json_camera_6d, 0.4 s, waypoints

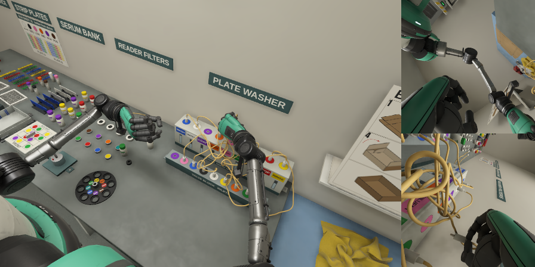R 126 -42 832, 40 -38 83, -89 -36 26, 0, tips 17 39 106, 19 52 107, 7 45 63, -10 43 56, -22 42 51. L -113 -18 681, 100 -5 1, -4 -70 71, 6, tips 17 -32 106, 18 -62 108, 6 -44 74, -10 -40 66, -21 -39 59. Base. Camera 754, 7 -71 -70
{"right": {"position": [0.126, -0.042, 0.832], "rotation": [-0.205, 0.849, 0.486, -0.894, -0.365, 0.261], "gripper": 0.000, "thumb": [0.017, 0.039, 0.106], "index": [0.019, 0.052, 0.107], "middle": [0.007, 0.045, 0.063], "ring": [-0.010, 0.043, 0.056], "little": [-0.022, 0.042, 0.051]}, "left": {"position": [-0.113, -0.018, 0.681], "rotation": [0.032, 0.714, 0.700, -0.041, -0.699, 0.714], "gripper": 0.006, "thumb": [0.017, -0.032, 0.106], "index": [0.018, -0.062, 0.108], "middle": [0.006, -0.044, 0.074], "ring": [-0.010, -0.040, 0.066], "little": [-0.021, -0.039, 0.059]}, "base": [0.000, 0.000, 0.000]}

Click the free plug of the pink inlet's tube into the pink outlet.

{"right": {"position": [0.128, -0.039, 0.841], "rotation": [-0.193, 0.847, 0.495, -0.895, -0.359, 0.266], "gripper": 0.000, "thumb": [0.020, 0.056, 0.094], "index": [0.023, 0.035, 0.095], "middle": [0.007, 0.045, 0.063], "ring": [-0.010, 0.044, 0.056], "little": [-0.022, 0.042, 0.051]}, "left": {"position": [-0.113, -0.018, 0.681], "rotation": [0.031, 0.714, 0.700, -0.042, -0.698, 0.715], "gripper": 0.006, "thumb": [0.018, -0.032, 0.106], "index": [0.018, -0.062, 0.107], "middle": [0.006, -0.044, 0.074], "ring": [-0.010, -0.039, 0.066], "little": [-0.021, -0.039, 0.059]}, "base": [0.000, 0.000, 0.000]}
